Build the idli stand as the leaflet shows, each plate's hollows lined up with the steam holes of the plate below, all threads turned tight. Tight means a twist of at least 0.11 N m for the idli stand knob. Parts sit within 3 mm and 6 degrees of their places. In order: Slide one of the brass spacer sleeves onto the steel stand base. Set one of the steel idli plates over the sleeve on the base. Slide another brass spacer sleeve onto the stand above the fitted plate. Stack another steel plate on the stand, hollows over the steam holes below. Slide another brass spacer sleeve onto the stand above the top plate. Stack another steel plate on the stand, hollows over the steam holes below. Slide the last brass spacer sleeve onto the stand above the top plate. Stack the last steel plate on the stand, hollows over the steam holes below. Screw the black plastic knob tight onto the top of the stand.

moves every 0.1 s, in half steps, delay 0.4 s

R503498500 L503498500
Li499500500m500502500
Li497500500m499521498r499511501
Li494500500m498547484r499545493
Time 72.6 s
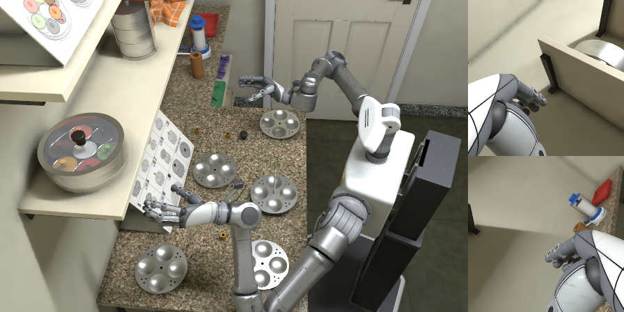C550 R503756551403496476476507597104t509490633i525612635m507613635r489613631e599776609 L445721406414494550544541580104t509510633i525388635m506387635r489387631e508802345

Li493500500m500558458r500563468
Lm501541454r501553444
Lm502517468r502524450
Lm501504487
Lm500501493
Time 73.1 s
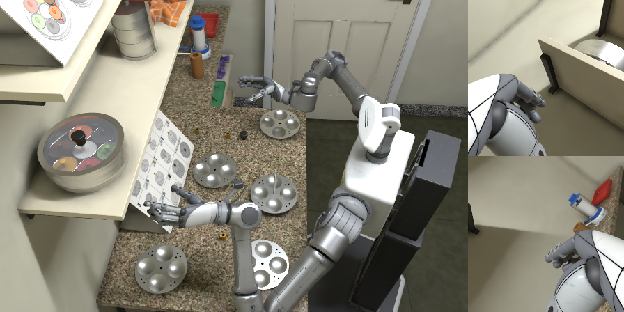C550 R503756551403496476476507597104t509490633i525612635m507613635r489613631e599776609 L445721406414494550544541580094t509510633i522388635m505412632r488405632e508802345

Lm500500495r500500498
Ri499500500m500498500
Ri497500500m499479498r500489501
Ri494500500m498453484r499455493
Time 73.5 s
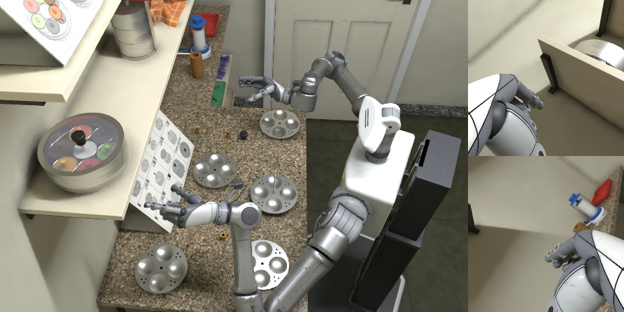C550 R503756551403496476476507597104t509490633i525612635m507613635r489613631e599776609 L445721406414494550544541580073t509510633i517389635m507453585r489457573e508802345

Ri493500499m500442458r499437468
Rm501459454r500447443
Rm502483468r500476450
Rm501496487r501495477
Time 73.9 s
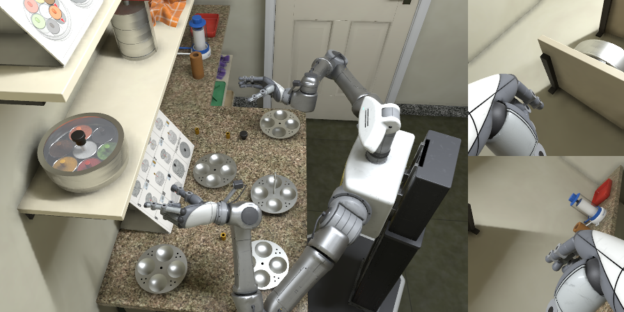C550 R503756551403496476476507597100t509490633i523612635m506599634r489605632e599776609 L445721406414494550544541580073t509510633i517389635m507453580r489457572e508802345

Rm500499493r502500493
Rm500500495r501501497
R503500500
R501502496497496500500
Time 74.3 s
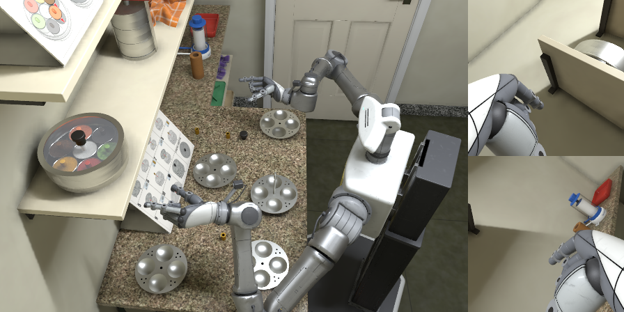C550 R503756551403496476476507597074t509490633i517612634m506547586r488543576e599776609 L445721406414494550544541580073t509510633i517389635m507453580r489457572e508802345

R500506487494492498500
R499510476490486497500e500500497
R498516465485480496500e503496500
R499520455480476493500e502498501
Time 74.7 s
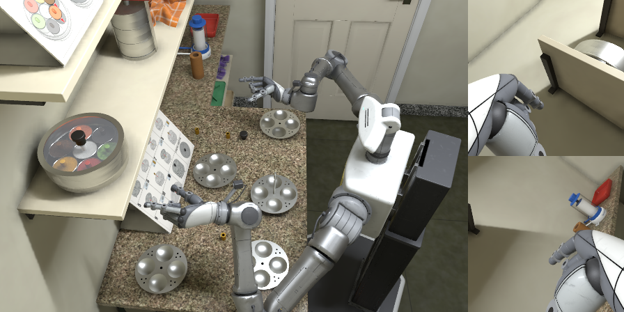C550 R503756551403496476475507597074t509490633i517612634m507547581r489544572e599776609 L445721406414494550544541580073t509510633i517389635m507453580r489457572e508802345

R502524444474470491500e505500504
R506526434467464490500e507504504
R514528425459460486500e509500502
R520524417452458483500e506500502
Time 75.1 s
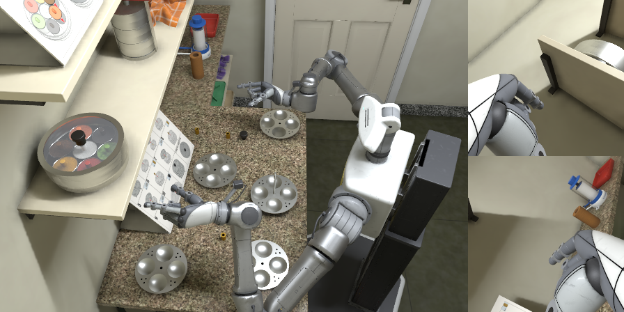C550 R503759544406496466465516592074t509490633i517612634m507547580r489544572e599776609 L445721406414494550544541580073t509510633i517389635m507453580r489457572e508802345

R530520412443456478500e507498501
R538514412432454472500e513500503
R543510424425460465500e519496506
R544508445420468456500e529492509
